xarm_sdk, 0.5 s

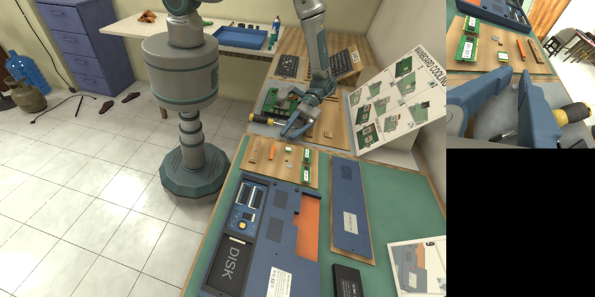R 490 -329 846, -51 -73 -46, -85 51 15, 16. Base. Camera 352 -940 1360, -11 69 -72, 99 17 2
arm.set_servo_cartesian([490.4, -328.8, 845.8, 162.3, -61.3, -105.2])
arm.set_gripper_position(155)
base.move(0.0, 0.0, 0.0)

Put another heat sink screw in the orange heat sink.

arm.set_servo_cartesian([491.2, -329.0, 840.4, 162.6, -61.3, -105.9])
arm.set_gripper_position(114)
base.move(0.1, 0.0, 0.0)
